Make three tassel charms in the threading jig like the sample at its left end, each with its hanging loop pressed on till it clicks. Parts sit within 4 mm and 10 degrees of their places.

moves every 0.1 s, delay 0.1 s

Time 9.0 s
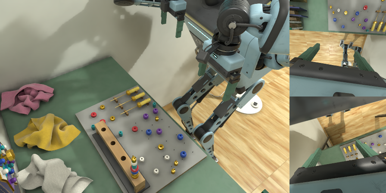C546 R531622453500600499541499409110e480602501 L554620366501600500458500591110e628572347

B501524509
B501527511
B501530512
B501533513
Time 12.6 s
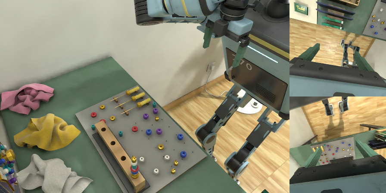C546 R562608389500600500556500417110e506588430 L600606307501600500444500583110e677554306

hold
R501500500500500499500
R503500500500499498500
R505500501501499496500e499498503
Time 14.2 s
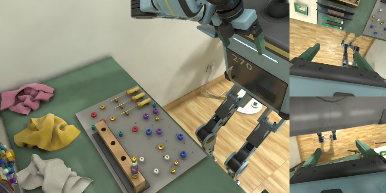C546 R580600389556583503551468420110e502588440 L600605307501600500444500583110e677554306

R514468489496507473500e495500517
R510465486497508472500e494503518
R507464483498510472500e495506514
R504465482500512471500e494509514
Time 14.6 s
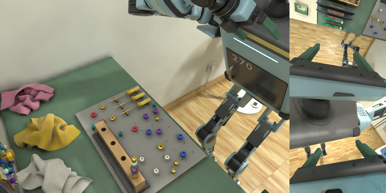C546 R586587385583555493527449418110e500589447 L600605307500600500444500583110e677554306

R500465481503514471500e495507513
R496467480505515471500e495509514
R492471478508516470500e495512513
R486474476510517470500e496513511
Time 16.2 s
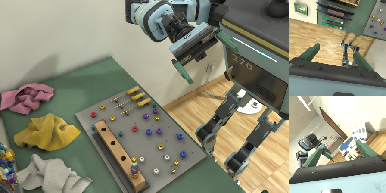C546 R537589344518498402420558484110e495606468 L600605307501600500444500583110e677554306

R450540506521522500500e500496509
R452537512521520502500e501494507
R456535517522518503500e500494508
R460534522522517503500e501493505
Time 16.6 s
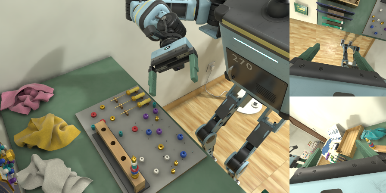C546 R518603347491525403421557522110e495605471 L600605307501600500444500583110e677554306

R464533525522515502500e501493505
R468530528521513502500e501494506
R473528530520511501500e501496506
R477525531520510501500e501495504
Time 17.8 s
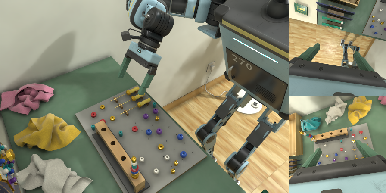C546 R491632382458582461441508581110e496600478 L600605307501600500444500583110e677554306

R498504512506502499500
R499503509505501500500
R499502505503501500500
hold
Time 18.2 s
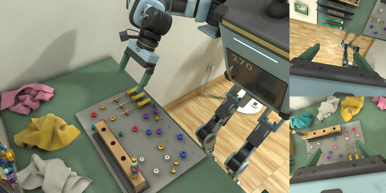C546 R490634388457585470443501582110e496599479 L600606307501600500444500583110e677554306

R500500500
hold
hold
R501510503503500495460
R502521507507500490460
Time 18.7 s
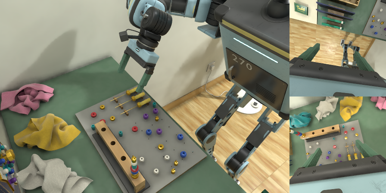C546 R490634388458586471444500583110e496599479 L600606307501600500444500583110e677554306

R502529510509499487460
R502532511510500485460
R502534512511500484460
R503533512511500484470
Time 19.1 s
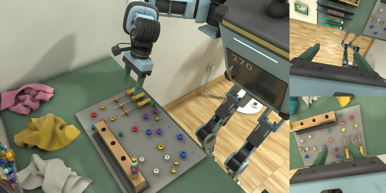C546 R490647393476596484444500583058e496603478 L600606307501600500444500583110e677554306

R503532512510500484500
R503532512510500484500
R503531512511500484500
R503531511511500485500
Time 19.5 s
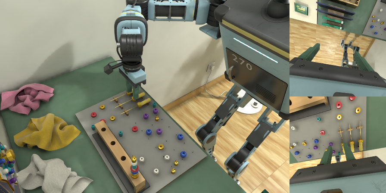C546 R492661398500600500444501583036e495609476 L600606307501600500444500583110e677554306

R503531511511500485500e500512488
R503531512510500485500e500512487
R504527509508500488500
R504522507506500492500
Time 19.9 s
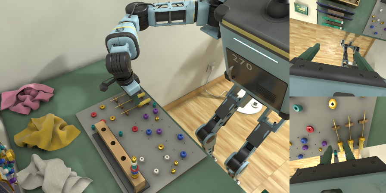C546 R493674403522596515444500583036e495615471 L600606307501600500444500583110e677554306

R503513504503500495500
R501506502
hold
hold
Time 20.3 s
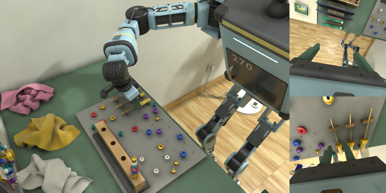C546 R494679404529594519444501583036e496618469 L600606307501600500444500583110e677554306

hold
R503508502
R506516505
R506518506501500500500
R504514503
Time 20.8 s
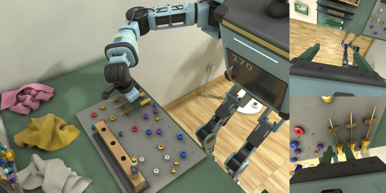C546 R496682405528594519444500583036e496620470 L600606307501600500444500583110e677554306

R503509501
hold
hold
R500500500500500500480
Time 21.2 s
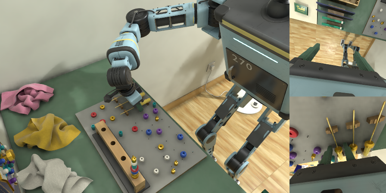C546 R497686406528594519444500583036e496622471 L600606307501600500444500583110e677554306

hold
hold
hold
R500498500
R500490500499500502500
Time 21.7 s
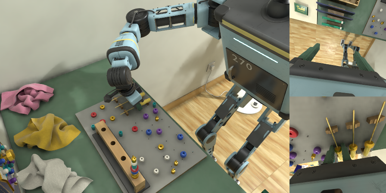C546 R497686406528594519444500583022e496622471 L600606307501600500444500583110e677554306

R499481499497500504490
R497475494494500508500
R495475490492500512500e499484509
R493480485491500514500e499485506
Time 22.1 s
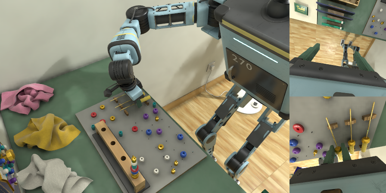C546 R496679405522596515444500583022e496619473 L600606307501600500444500583110e677554306

R492486482490500514500
R491490481490500514500
R490490480490500515500
R490491480490500515500
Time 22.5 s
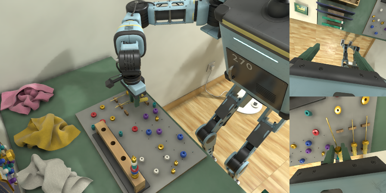C546 R493672398501600501444500583022e496614475 L600606307501600500444500583110e677554306

R491491480490500515500
R491490481490500515500
R491490481490500515500
R491490481490500514500
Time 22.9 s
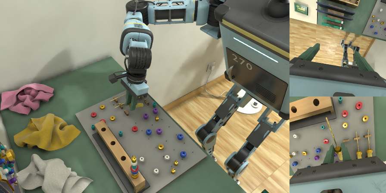C546 R489668389479597486444500583022e495613475 L600606307501600500444500583110e677554306

R491490480490500514500
R491489480490500515500
R491489481490500515500
R492489481490500515500e500501493
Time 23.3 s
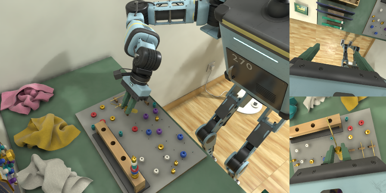C546 R485664381459587472444500583022e495614473 L600606307501600500444500583110e677554306

R491489481490500515500e500500492
R491488481490500515500
R492488482490500514500
R492488482490500515500
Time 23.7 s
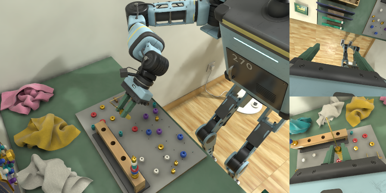C546 R481659372442571460444500583022e495614470 L600605307501600500444500583110e677553306

R492488482490500515500
R492488481490500515500
R493488482491500514500
R495493487493500512500
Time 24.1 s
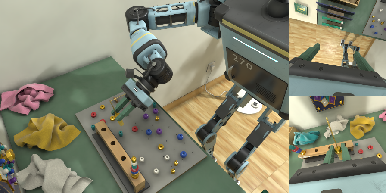C546 R478654364429550451444500583022e496618466 L600606307501600500444500583110e677553306

R497499493494500509500
R498502497496500505500
R499501498498500503500
hold
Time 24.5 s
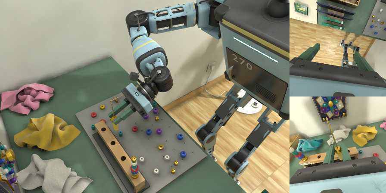C546 R476652361423536447444500583022e496621463 L600606307501600500444500583110e677553306

R501501499
hold
hold
hold
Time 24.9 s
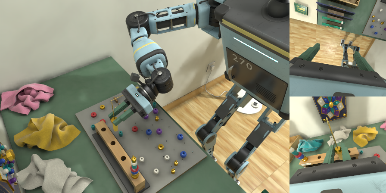C546 R476652360422535447444500583022e496622463 L600606307501600500444500583110e677553306

R503500490
R506500479
R510500468
R512499461499500500500
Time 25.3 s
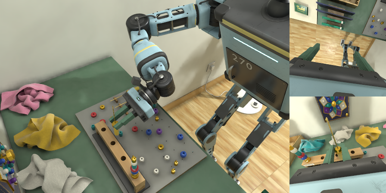C546 R478652354422535447444500583022e497622458 L600605307501600500444500583110e677553306

R514499458e510500457
R514500460
R510504471
R506509482
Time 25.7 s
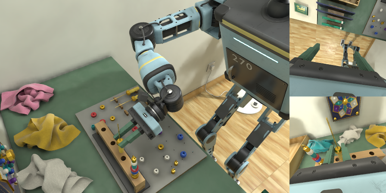C546 R484653336422534447444501583022e502623438 L600606307501600500444500583110e677554306

R502511492
R501509498
R500505501
hold
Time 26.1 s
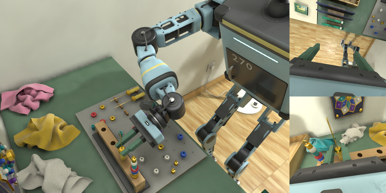C546 R485656334422534447444501583022e503625436 L600606307501600500444500583110e677554306

R500500500
hold
R500501500
R500506500
R500512500
R500519500
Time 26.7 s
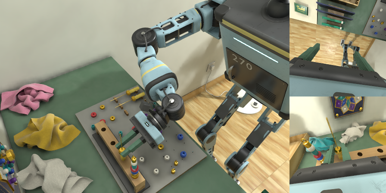C546 R485658334422534447444501583022e503626436 L600606307501600500444500583110e677554306

R500522500
R500520500
R500515500500500500515
R500508500500500500514
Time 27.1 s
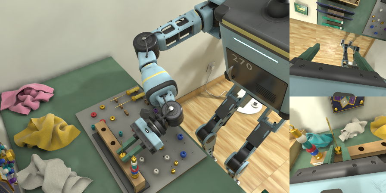C546 R485666334422534447444501583022e505630436 L600606307501600500444500583110e677554306

hold
hold
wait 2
R508500506501500499500
R517499513503500497500
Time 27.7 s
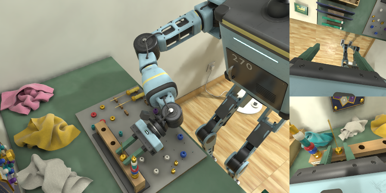C546 R485668334423534447444501583036e505632436 L600606307501600500444500583110e677554306

R519500521505500493500
R516501528507500489500e491491517
R508503531509500486500
R500504531510500485500
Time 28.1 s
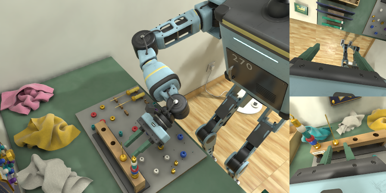C546 R492668342426545449444501583036e503630441 L600606307501600500444500583110e677554306

R496505531511501485500
R496505531511500485500
R497505531510500484500
R497505531510500484500
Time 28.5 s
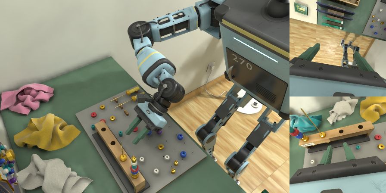C546 R491670358441570459444500583036e498625455 L600606307501600500444500583110e677554306

R497504530510500485500
R498504530510500485500
R498504531510500485500
R497503531510500485500
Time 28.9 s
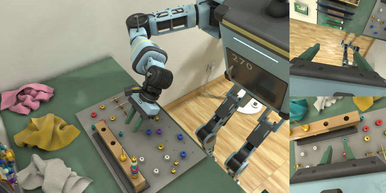C546 R490672369456584470444500583036e496622462 L600606307501600500444500583110e677554306

R497503531511500485500
R498503531511500485500
R498503532510500484500
R498502532510500484500
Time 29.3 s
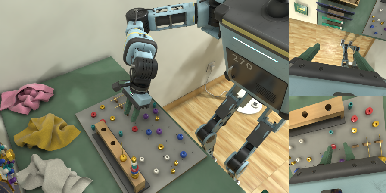C546 R489673383476596484444500583036e496619469 L600606307501600500444500583110e677554306

R498502532510500485500
R498502531510500485500
R498502531511500485500
R498502531511500485500e500496506
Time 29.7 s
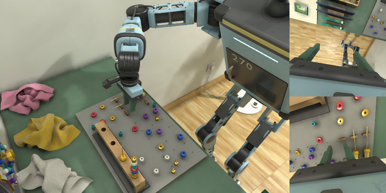C546 R488674398502600500444501583036e496619475 L600606307501600500444500583110e677554306

R498502532510500485500
R498503530510500486500
R500507522508500489500
R502511513506500492500
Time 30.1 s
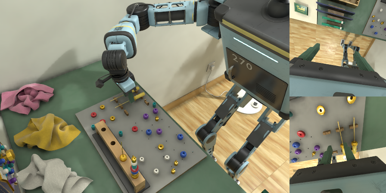C546 R487675410520597513444500583036e496618477 L600606307501600500444500583110e677554306

R503509507504500495500
R502505503
hold
hold
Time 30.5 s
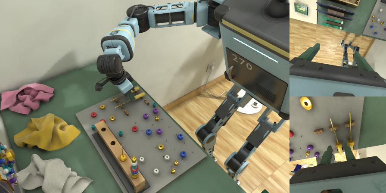C546 R488679413528594519444500583036e496620477 L600606307501600500444500583110e677554306

hold
R502508502
R504516504
R505518505
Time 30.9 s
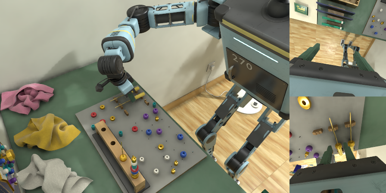C546 R489681414528594519444500583036e497621477 L600606307501600500444500583110e677554306

R504514504
R502508502
R501503500
hold
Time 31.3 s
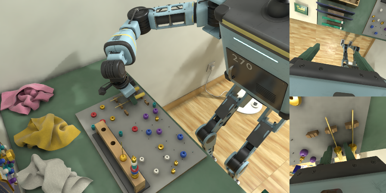C546 R490686415528594519444500583036e497623479 L600606307501600500444500583110e677554306

R500500500500499500480
hold
R500500500500500500500
hold
hold
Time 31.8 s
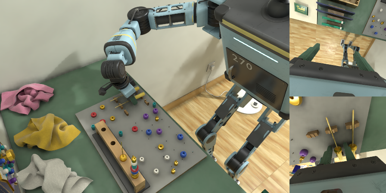C546 R490686415528594519443500582031e497623479 L600606307501600500444500583110e677554306

hold
R500498500
R500489500499500502500
R499479499497500505500
